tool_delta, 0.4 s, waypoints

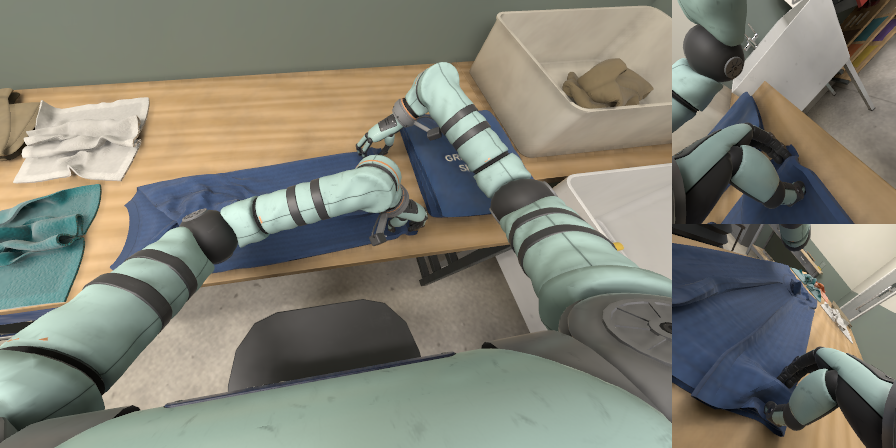R 117 474 427, 0 100 0, -99 0 -14, 28, tips 13 23 103, 18 61 105, 4 66 104. L 167 475 211, 0 100 0, -99 0 -14, 32, tips 13 -19 104, 17 -61 104, 4 -67 104. Base. Head -9 54. Camera 1290, 2 91 42, 100 -3 0

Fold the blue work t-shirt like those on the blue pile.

R500504501500500500472t502519494i499484496m500487498 L500505503500500500468t502474492i500518496m500515498 B500500500
